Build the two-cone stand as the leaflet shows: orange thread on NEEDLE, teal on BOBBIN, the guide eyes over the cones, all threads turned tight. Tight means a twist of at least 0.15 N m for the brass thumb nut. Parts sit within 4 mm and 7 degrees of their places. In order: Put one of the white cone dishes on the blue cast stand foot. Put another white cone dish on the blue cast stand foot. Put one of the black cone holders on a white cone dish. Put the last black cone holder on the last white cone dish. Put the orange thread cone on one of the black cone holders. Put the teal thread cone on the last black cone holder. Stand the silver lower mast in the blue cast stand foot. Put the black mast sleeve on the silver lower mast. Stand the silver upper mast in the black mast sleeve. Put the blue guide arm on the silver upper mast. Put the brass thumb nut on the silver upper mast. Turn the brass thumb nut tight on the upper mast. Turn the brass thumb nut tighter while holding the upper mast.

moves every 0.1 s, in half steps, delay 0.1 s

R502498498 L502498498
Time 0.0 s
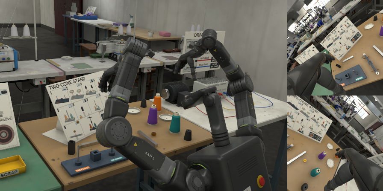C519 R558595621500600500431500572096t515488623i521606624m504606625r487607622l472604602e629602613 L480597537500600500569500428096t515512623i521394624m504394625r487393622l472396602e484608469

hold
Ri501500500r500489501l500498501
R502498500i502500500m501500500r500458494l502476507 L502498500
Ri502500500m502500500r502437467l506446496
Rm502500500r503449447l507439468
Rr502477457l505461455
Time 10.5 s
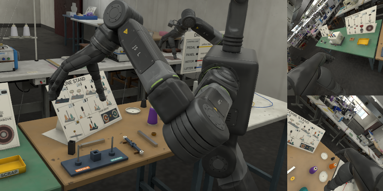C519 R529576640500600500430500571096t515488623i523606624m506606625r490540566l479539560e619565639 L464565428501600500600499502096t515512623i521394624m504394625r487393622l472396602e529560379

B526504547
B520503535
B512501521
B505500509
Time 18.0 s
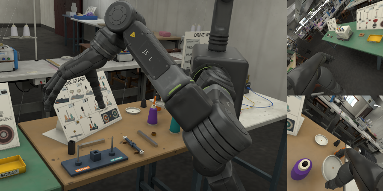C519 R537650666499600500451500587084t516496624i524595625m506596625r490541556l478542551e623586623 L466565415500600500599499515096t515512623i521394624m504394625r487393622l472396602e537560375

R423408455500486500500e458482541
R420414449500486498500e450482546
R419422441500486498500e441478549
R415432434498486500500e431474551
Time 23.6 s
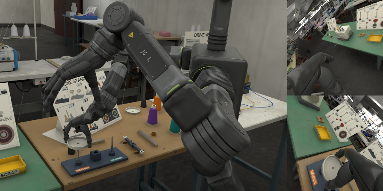C519 R444649525499600506405497530084t515496624i524595625m506596625r490543556l478542551e489569584 L465565415501600501599499515096t515512623i521394624m504394625r487393622l472396602e537560375

R502508502
R502508502
R502504502
hold
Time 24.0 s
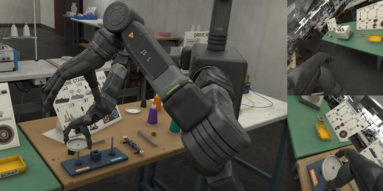C519 R444650525499600506405497530084t515496624i524595625m506596625r490543556l478542551e489570584 L465565415501600501599499515096t515512623i521394624m504394625r487393622l472396602e537560375

hold
hold
R502510502
R502522502
R502542502
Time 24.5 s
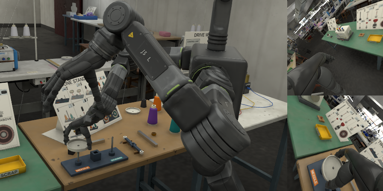C519 R444651525499600506405497530084t515496624i524595625m506596625r490543556l478542551e489570584 L465565415501600501599499515096t515512623i521394624m504394625r487393622l472396602e537560375

R502552500
R502560502
R502558502
R502548502
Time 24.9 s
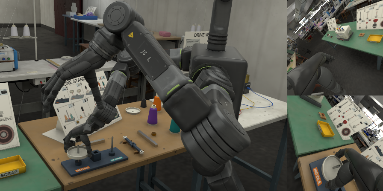C519 R444660525499600506405497530084t515496624i524595625m506596625r490543556l478542551e489576582 L465565415501600501599499515096t515512623i521394624m504394625r487393622l472396602e537560375

R502532502
R500514500i499490501
hold
hold
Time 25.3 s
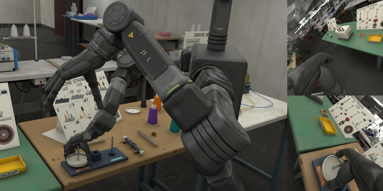C519 R444668525499600506405497530084t515496624i524595625m506596625r490543556l478542551e490581580 L465565415501600501599499515096t515512623i521394624m504394625r487393622l472396602e537560375

R502498502t502513501i499489501
hold
Rt501506501i500494501m500499500
Rt499500500i500500501m500500501
Rt499499500i500501500m500501500
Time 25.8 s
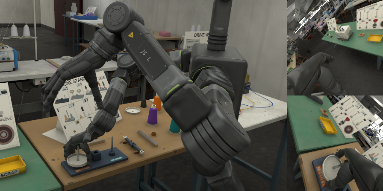C519 R444668525499600506405497530084t515496624i523595625m506596625r490543556l478542551e490581580 L465565415501600501599499515096t515512623i521394624m504394625r487393622l472396602e537560375

Rt500498500i500501500m500502500
Ri500501500m500502500
Rt500498500i500502500m500503500
Rt500494499i500506500m500508500r500499504l500499503
hold
Ri500505499r500498507l501498506
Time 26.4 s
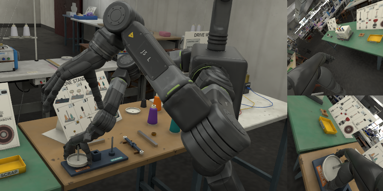C519 R444668525499600506405497530095t514491624i524601625m506601626r490543557l478542551e490581580 L465565415501600501599499515096t515512623i521394624m504394625r487393622l472396602e537560375

Rl500499503
Rr500501503l500500503
Rr500500502l500500502
Rr500500502
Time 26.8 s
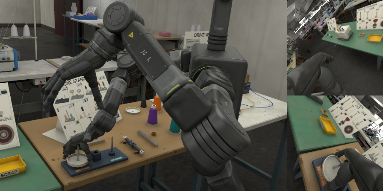C519 R444668525499600506405497530096t515488623i524605625m506606626r490542564l478540557e490581580 L465565415501600501599499515096t515512623i521394624m504394625r487393622l472396602e537560375

hold
Rl501500501
Rr500499501
hold
Rl500499501
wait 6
R502488502
R502468500
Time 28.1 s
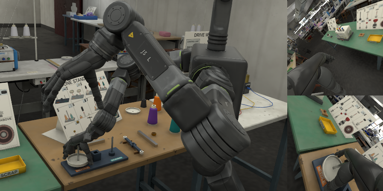C519 R444668525499600506405497530096t515488623i524605625m506606626r490540566l478539560e490581580 L465565415501600501599499515096t515512623i521394624m504394625r487393622l472396602e537560375

R503444504500502500500
R506424511500504500500
R514422538500510500500
R525436573500518498500
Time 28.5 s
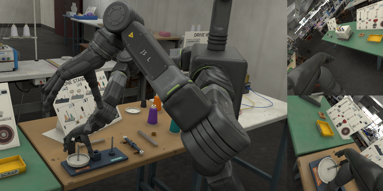C519 R445657526499600506405497532096t515488623i524605625m506606626r490540566l478539560e489575582 L465565415501600501599499515096t515512623i521394624m504394625r487393622l472396602e537560375

R533456602498524498500
R537472616498528500500
R538480620498530500500
R538486618500532500500
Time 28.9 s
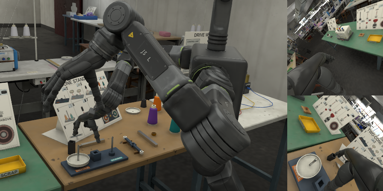C519 R451649544500600505411498546096t515488623i524605625m506606626r490540566l478539560e493568597 L465565415501600501599499515096t515512623i521394624m504394625r487393622l472396602e537560375

R538488618500534498500
R538492620500534498500
R538494620500534500500e553488573
R538498620500536500500e557490570
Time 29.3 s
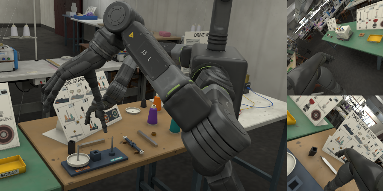C519 R457648566501600504424498564096t515488623i524605625m506606626r490540566l478539560e501566613 L465565415501600501599499515096t515512623i521394624m504394625r487393622l472396602e538560375

R538500620498536500500e560488566
R536502622498536500500e566492565
R536504620500536500500
R538506618500538500500
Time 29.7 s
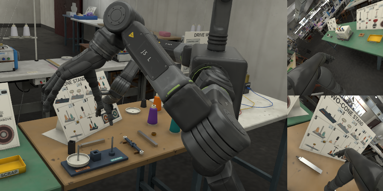C519 R464648589502600503441499580096t515488623i524605625m506606626r490540566l478539560e513564626 L465565415501600501599499515096t515512623i521394624m504394625r487393622l472396602e537560375

R538508620500538500500
R538508620498538500500
R538510620498538500500
R538512620500538502500
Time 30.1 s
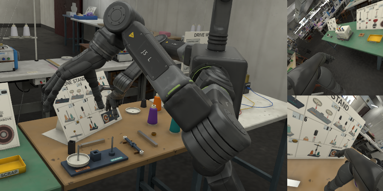C519 R471649611502600501462499593096t515488623i524605625m506606626r490540566l478539560e526564636 L465565415501600501599499515096t515512623i521394624m504394625r487393622l472396602e538560375

R538512618500536502500
R538512620500536502500
R538510620500536500500
R538512618500534500500e545496516
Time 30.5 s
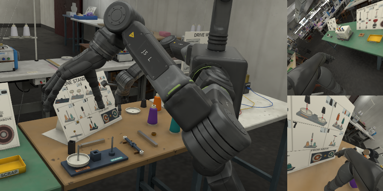C519 R478652633501600500485500599096t515488623i524605625m506606626r490540566l478539560e539565642 L465565415501600501599499515096t515512623i521394624m504394625r487393622l472396602e538560375

R537512616500534500500
R535512616500532502500
R538512618500532502500
R538516618500532502500
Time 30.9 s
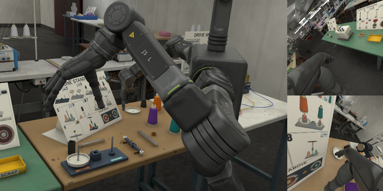C519 R484654655501600500507500600096t515488623i524605625m506606626r490540566l478539560e547565645 L465565415501600500599499515096t515512623i521394624m504394625r487393622l472396602e537561375

R540520617500530500500
R537522614500528502500
R533526602500522502500
R527528585502514502500
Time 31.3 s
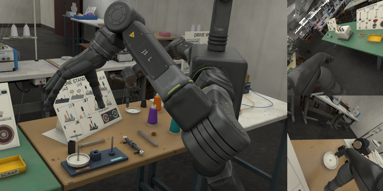C519 R491658677500600499526501596096t515488623i524605625m506606626r490540566l478539560e551567646 L465565416500600500599499515096t515512623i521394624m504394625r487393622l472396602e537561375

R519530562502506500500
R511528535
R504520516
R501510506
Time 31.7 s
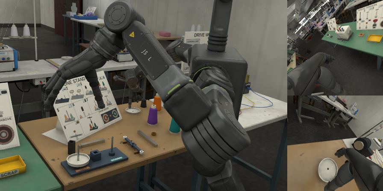C519 R495664688500600500531500595096t515488623i524605625m506606626r490540566l478539560e549570645 L465565416501600500599499515096t515512623i521394624m504394625r487393622l472396602e537561375

hold
hold
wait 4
R497500496
hold
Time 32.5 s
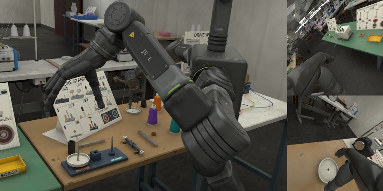C519 R495665689500600500530500595096t515488623i524605625m506606626r490540566l478539560e548571645 L465565416501600500599499515096t515512623i521394624m504394625r487393622l472396602e537561375

hold
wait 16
R500500500
R502518500
R502538502
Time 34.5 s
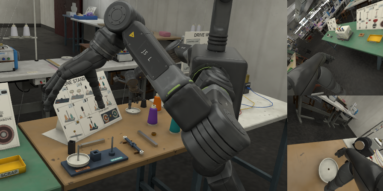C519 R495665689500600500530500595096t515488623i524605625m506606626r490540566l478539560e548571645 L465565416501600500599499515096t515512623i521394624m504394625r487393622l472396602e537561375

R502548502e472520490
R500542500e472518490
R500530500
R500518498
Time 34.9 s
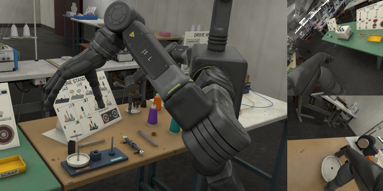C519 R495674689500600500530500595096t515488623i524605625m506606626r490540566l478539560e544574643 L465565416501600500599499515096t515512623i521394624m504394625r487393622l472396602e537560375

R502508500
hold
hold
hold
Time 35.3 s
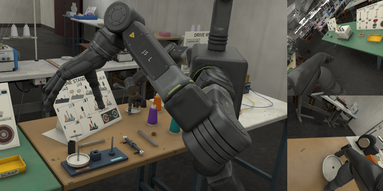C519 R495675689500600501530499595096t515488623i524605625m507606625r490540566l478539560e543575643 L465565415501600501599499515096t515512623i521394624m504394625r487393622l472396602e538560375

R500504500
Rt500507501i500498500m500498500
Rt500512502i500492501m500492500
Rt500516501i500489500m500487500
Rt500506501i500499500m500487501
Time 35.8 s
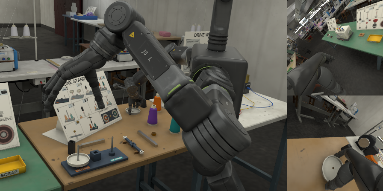C519 R495675689500600501531499595092t515494624i524599626m506604625r490540566l478539560e542575643 L465565415501600500599499515096t515512623i521394624m504394625r487393622l472396602e538560375

Rt500500501i500505499m500486501
Rt501505501i500501501m500499501
Rt501512501i500497501m500497501r500501498l501501498
Rt501517501i500494502m500496501r500500497
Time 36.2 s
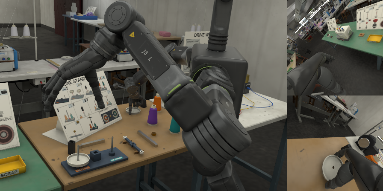C519 R495675689500600501531499595088t515497625i524602626m506598625r490540566l478539560e542575643 L465565415500600500599499515096t515512623i521394624m504394625r487393622l472396602e538560375

Rt500513501r500500497l501501497
Rm500493501r500500497
Ri499493502r500500497l500500498
Rr500500497l500500498
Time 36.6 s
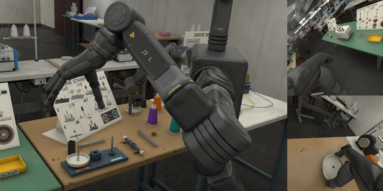C519 R495675689500600501531499595086t515499625i524602626m506599625r490540562l479540556e542575643 L465565415501600501599499515096t515512623i521394624m504394625r487393622l472396602e538560375

hold
Rm500494500r500501497l500501498
R500496498
R500478498t499512501r500501497l500501498
R501456490498504500500
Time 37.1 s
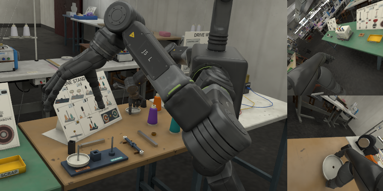C519 R495675689500600501530499595086t515499625i524601626m506599625r490541558l478541553e543575643 L465565415501600500599499515096t515512623i521394624m504394625r487393622l472396602e538560375

R501440465500512500500r500501498l500501498
R502440433500522500500
R502452405500530500500
R502464389500536500500t501512501r499501499
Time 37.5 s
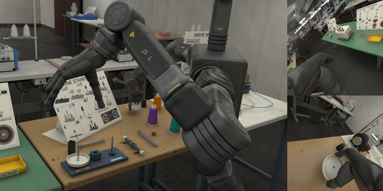C519 R495665681500600500539500592086t514499625i524601626m506599625r490542556l478542551e547570645 L465565416501600500599499515096t515512623i521394624m504394625r487393622l472396602e537560375

R500474377500542500500
R498478377498544500500e469492493
R499482381498544498500
R499482383498544498500
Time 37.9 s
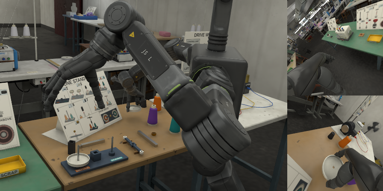C519 R496660659499600501562500579086t514499625i524601626m506599625r489542556l478542551e546568644 L465565416501600500599499515096t515512623i521394624m504394625r487393622l472396602e537560375

R497482385500544498500
R497484387500544498500
R494484390498544498500
R494484392498544498500
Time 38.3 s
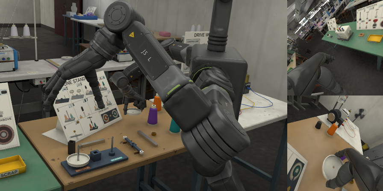C519 R495657638500600501581500558086t514499625i524601626m506599625r489542556l478542551e538568642 L465565415501600500599499515096t515512623i521394624m504394625r487393622l472396602e537561375

R492482394498544498500
R490480394498544500500e456502478
R486480395498544500500
R485478397500544500500
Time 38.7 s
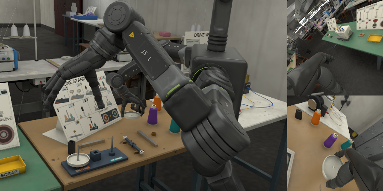C519 R494653618500600501594500533086t514499625i524601626m506599625r489542556l478542551e531570638 L465565415501600500599499515096t515512623i521394624m504394625r487393622l472396602e537560375

R482478395500544498500
R481476396498544498500
R476476394498544500500
R474476395498544500500
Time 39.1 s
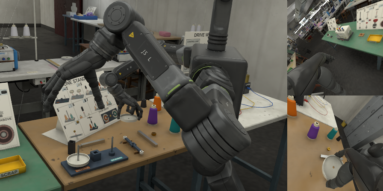C519 R491649598501600501600499505086t514499625i524601626m506599625r489542556l478542551e523571634 L465565415501600500599499515096t515512623i521394624m504394625r487393622l472396602e538560375

R472476395498544500500e457498468
R470476391498544500500
R467476390498544500500
R465478386498542500500
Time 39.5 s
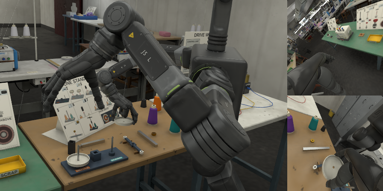C519 R485645578501600501597499477086t514499625i524601626m506599625r489542556l478542551e515571627 L465565415501600500599499515096t515512623i521394624m504394625r487393622l472396602e537561375

R465482384498542500500
R464490390498538500500t502512501i499494501r500501500
R470504405498532500500
R476516431498522500500
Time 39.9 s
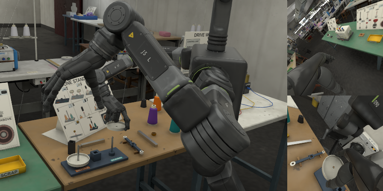C519 R479642556501600500588499453086t515499625i524601626m506598625r490543556l478542551e506572618 L465565415501600501599499515096t515512623i521394624m504394625r487393622l472396602e537560375

R488522459498512502500
R493520481
R499512494500502502500
R500506500
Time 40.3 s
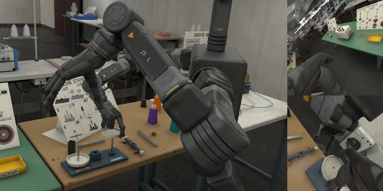C519 R476646548501600500584499446086t515498624i524600626m506598625r490543556l478542551e502575613 L465565415501600501599499515096t515512623i521394624m504394625r487393622l472396602e537560375

hold
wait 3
R502498502t500513501m501496500
R505498503
hold
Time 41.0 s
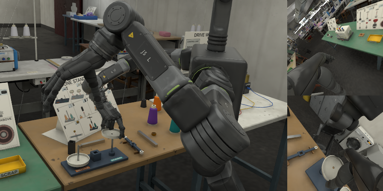C519 R476646548501600500584499446086t515498624i524600626m506598625r490543556l478542551e502576612 L465565415501600501599499515096t515512623i521394624m504394625r487393622l472396602e537560375

hold
hold
R500502502504500497500
R500504502507500493500
R502506502509500491500
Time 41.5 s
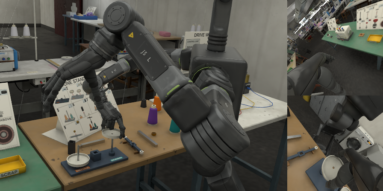C519 R476646549501600500584499446086t514498624i524600626m506598625r490543556l478542551e502576612 L465565415501600501599499515096t515512623i521394624m504394625r487393622l472396602e537560375

R502504502509500493500
R503504504
R501504504
R503506504
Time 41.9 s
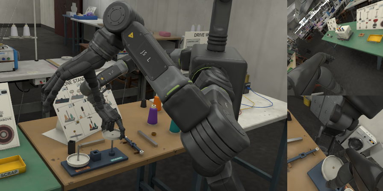C519 R477647549506600506584498446086t514498624i524600626m506598625r490543556l478542551e500576609 L465565415501600501599499515096t515512623i521394624m504394625r487393622l472396602e537560375

R502506502
R502506502
R500508500
R500514500
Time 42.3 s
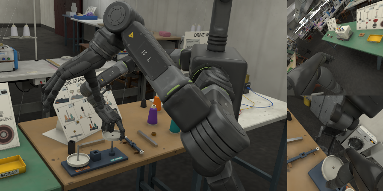C519 R477649549506600506584498446086t514498624i524600626m506598625r490543556l478542551e500577609 L465565415501600501599499515096t515512623i521394624m504394625r487393622l472396602e537560375

R502518502
R502530502
R502542502
R500550502
